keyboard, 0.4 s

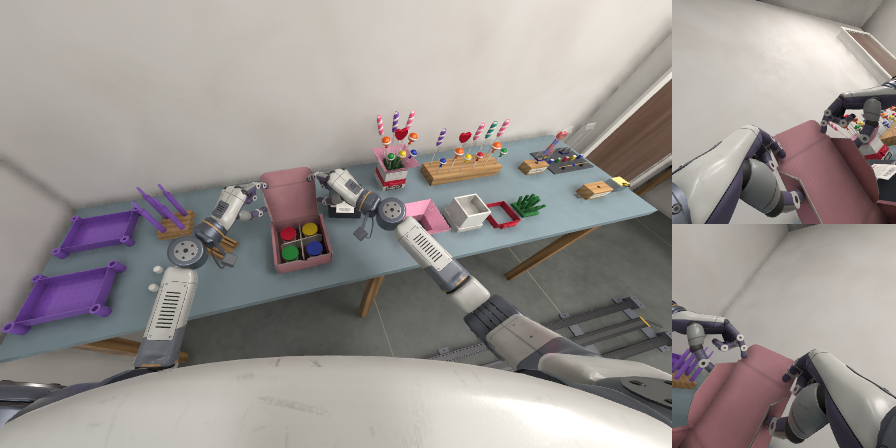R -58 459 455, -75 53 40, -40 -84 36, 34, tips 14 12 124, 15 79 126, 6 43 74, -10 40 66, -21 39 59. L -201 460 421, 49 53 69, -20 84 -51, 33, tips 16 -14 125, 15 -80 126, 7 -44 75, -10 -40 66, -21 -39 60. Base. Head 0 54. Camera 668, 0 81 59, 100 0 0

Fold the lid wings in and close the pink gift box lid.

R> d13 f3 w5 k2 e13 j8 x2 thumb 1 1 0 L> a13 f3 s1 i1 q13 l8 x1 thumb -1 0 -1
